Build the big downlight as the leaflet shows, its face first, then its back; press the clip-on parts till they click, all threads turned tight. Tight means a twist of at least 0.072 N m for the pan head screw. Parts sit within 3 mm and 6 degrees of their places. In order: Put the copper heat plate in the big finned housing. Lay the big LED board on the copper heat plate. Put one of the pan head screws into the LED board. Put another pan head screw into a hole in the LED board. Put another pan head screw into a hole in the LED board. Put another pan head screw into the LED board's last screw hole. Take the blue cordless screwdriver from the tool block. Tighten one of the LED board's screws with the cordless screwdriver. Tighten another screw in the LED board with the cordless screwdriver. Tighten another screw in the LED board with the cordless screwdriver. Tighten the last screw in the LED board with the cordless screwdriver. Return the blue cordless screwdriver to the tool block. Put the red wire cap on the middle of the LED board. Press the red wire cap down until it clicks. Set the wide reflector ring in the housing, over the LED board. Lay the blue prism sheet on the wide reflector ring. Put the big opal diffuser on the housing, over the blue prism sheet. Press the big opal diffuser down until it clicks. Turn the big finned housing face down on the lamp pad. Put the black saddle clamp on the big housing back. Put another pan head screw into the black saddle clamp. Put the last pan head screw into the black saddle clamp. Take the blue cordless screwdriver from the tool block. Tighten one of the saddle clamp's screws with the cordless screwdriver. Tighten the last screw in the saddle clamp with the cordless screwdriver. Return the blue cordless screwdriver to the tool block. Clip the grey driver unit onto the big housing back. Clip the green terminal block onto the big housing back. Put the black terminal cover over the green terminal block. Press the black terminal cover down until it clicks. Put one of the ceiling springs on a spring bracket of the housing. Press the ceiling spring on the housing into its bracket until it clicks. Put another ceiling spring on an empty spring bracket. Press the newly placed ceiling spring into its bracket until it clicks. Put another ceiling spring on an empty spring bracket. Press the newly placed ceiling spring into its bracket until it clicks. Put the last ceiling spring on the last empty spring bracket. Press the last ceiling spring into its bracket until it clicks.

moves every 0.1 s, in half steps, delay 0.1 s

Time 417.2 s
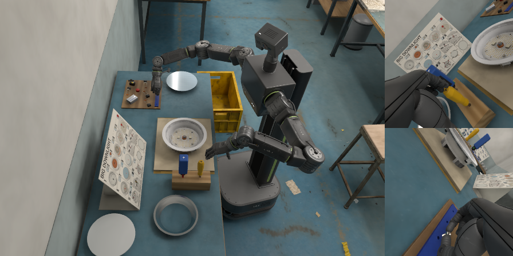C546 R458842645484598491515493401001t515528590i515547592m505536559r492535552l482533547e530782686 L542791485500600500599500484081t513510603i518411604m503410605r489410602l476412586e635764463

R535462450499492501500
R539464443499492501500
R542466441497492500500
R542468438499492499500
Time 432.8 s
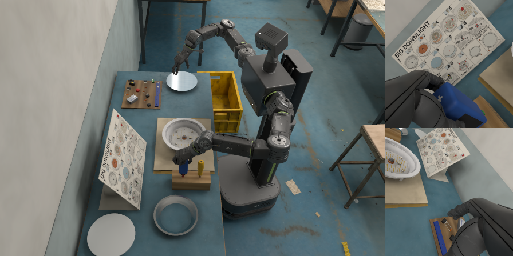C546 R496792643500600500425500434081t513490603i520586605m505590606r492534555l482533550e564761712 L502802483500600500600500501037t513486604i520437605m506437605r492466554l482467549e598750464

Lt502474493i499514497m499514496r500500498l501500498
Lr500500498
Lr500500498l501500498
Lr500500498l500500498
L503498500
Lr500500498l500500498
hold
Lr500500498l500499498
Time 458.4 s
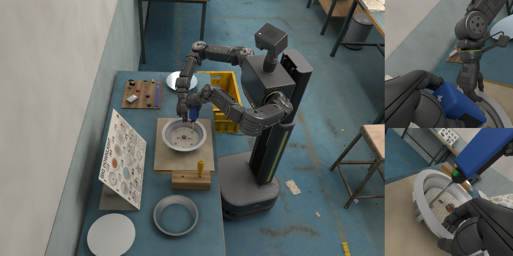C546 R503829579500599485502485401014t513528604i520554606m506555605r491536547l482535543e524781678 L514790561502600503588500452036t513486604i520438605m506438605r491464547l482465542e571733484

hold
hold
L503490500
L503484500
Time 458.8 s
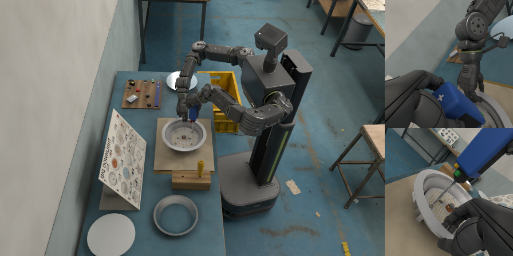C546 R503829579500599485502485401014t513528604i520554606m506555605r491536547l482535543e524780678 L514790561501600503588500452036t513486604i520438605m506438605r491464547l482465542e571732484

L503480500
L504480499t505464487i498517495
L504484499
hold
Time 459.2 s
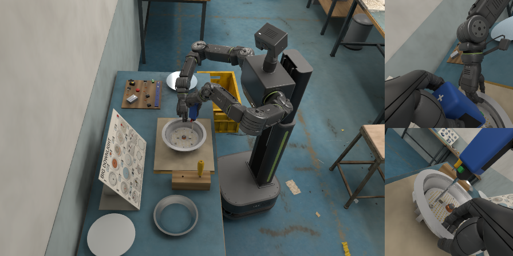C546 R503829579500599485502485401014t513528604i520554606m506555605r491536547l482535543e524780678 L514787561501600503588500452036t513486604i520438605m506438605r491464547l482465542e572731484

hold
hold
L501498501
L501504501
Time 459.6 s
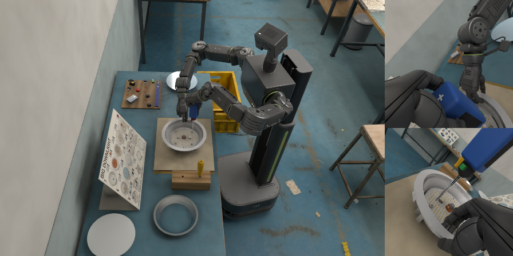C546 R503829579500599485502485401014t513528604i520554606m506555605r491536547l482535543e524780678 L514787561501600503588500452036t514486604i520438605m506438605r491464547l482465542e572731484

L500508503
Rt505532483 L500512503
L503514503
L503514503
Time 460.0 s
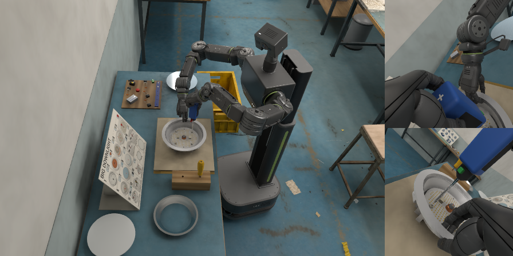C546 R503829579500599485502485401014t513528604i520554606m506555605r491536547l482535543e524780678 L513789561501600503588500452036t514486604i520438605m506438605r491464547l482465542e571732484

L504514501
L503514500
L503514500
L503514500
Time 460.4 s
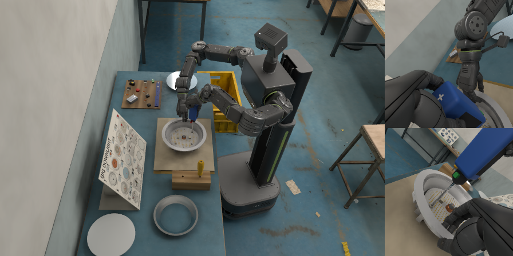C546 R503829579500599485502485401014t513528604i520554606m506555605r491536547l482535543e524780678 L513791562501600503588501452036t514486604i520438605m506438605r491464547l482465542e570733484

L503516500
L501514499t502465488
L501510499
hold
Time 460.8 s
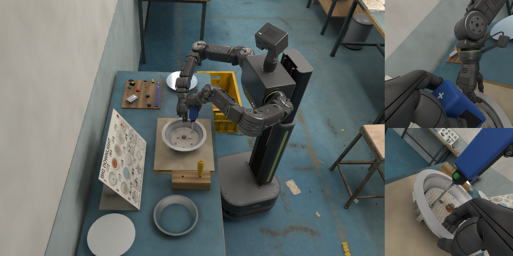C546 R503829579500599485502485401014t513528604i520554606m506555605r491536547l482535543e524781678 L514792562501600503588501452036t517486604i520437605m506439604r491464547l482465542e570734484

Lt498465488m499515495
hold
Lt489464488i500518496m500511497
Lt485463488m500509498
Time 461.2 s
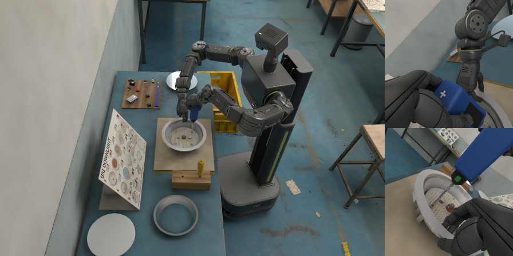C546 R503829579500599485502485401014t513528604i520554606m506554605r491536547l482535543e524781678 L514792561501600503589501454034t527487604i518438605m504443603r491464547l482465542e570734484

Lt482463488i501518496
Lt481463487i501519495
Lt481463487
L503506500
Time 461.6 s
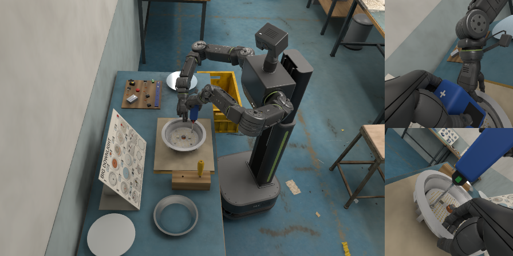C546 R503829579500599485502485401014t514528604i520554606m506555605r491536547l482535543e524781678 L513792562500600503589501454034t525486604i518437605m504443604r491464547l482465542e570734484

L503500500
L503498500500496500500
L503498500500482500500
L503498500500470500500t482464486i501519495m501511496
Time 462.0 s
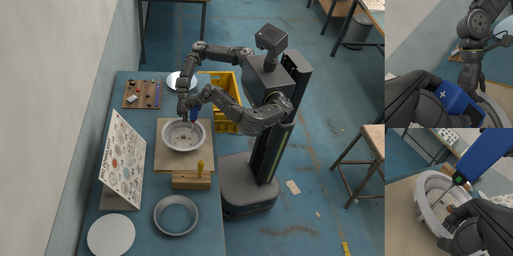C546 R503829579500599485502485401014t514528604i520554606m506554605r491536547l482535543e524781678 L513792562500600504591501459035t522487604i519437605m504442605r491464547l482465542e570733485

L503498500499464499500
L501498501499460499500
L501498501500460500500
L501498501500460500500t489464487i499518496m500515495e484480530
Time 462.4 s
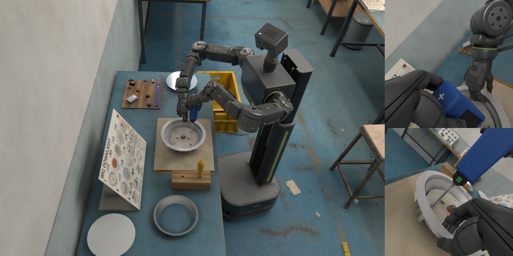C546 R503829579500599485502485401014t514528604i520554606m506554605r491536547l482535543e524781678 L514791562500600503598501482036t513486604i521437605m505439605r491464547l482465542e568730489

L503498500500460500500
Rt503532483i498482493 L503498500500458500500
L503498500499458499500e485476538
L503496500499462499500t499466488i498515496m499518494e490464544
